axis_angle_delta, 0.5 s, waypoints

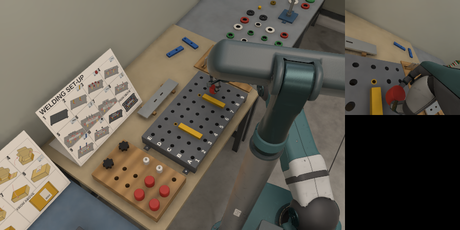R 605 460 937, 0 1 -100, 78 63 1, 20, tips 15 22 124, 17 70 126, 7 44 63. Base. Camera -366 183 2050, 53 27 -80, 45 -89 0

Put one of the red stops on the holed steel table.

position: 2.1 0.1 -1.9; rotation: 0.19 -0.40 -0.90 1.1; gripper: 0.5; thumb: 0.4 2.6 -0.7; index: 0.2 -2.6 -0.8; middle: 0.0 0.1 0.0
base: 0.0 0.0 0.0
